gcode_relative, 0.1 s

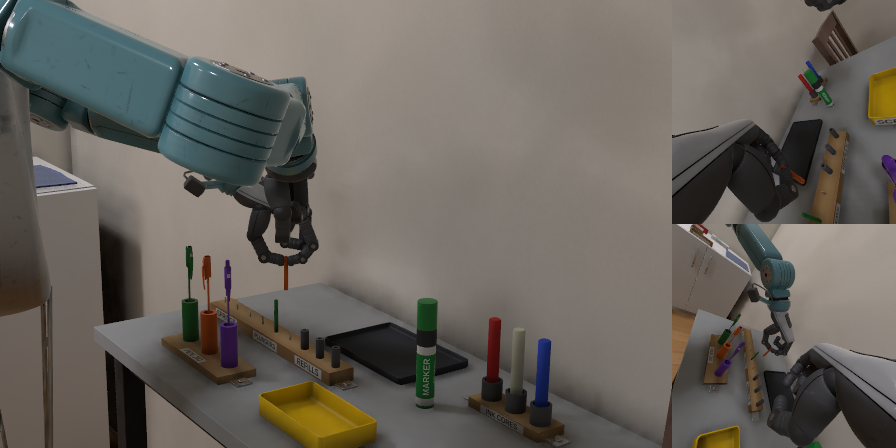R 410 -195 1008, 7 8 -99, 67 73 11, 5, tips 17 32 106, 18 62 108, 6 43 74. L 511 -28 910, 8 -6 -99, -78 61 -10, 0, tips 17 -37 105, 19 -53 107, 7 -43 66. Base. Camera -284 -1341 1384, 54 80 -26, 83 -55 1

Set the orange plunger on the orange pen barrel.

T1 G91 G1 X0.0 Y0.0 Z0.0 A0.0 B0.0 C0.0 S5.8
T2 G91 G1 X-9.3 Y3.6 Z16.3 A2.1 B2.4 C1.4 S0.0
T2 M100 (thumb) 0.1 -1.7 0.5
T2 M100 (middle) 0.0 -1.0 -0.9
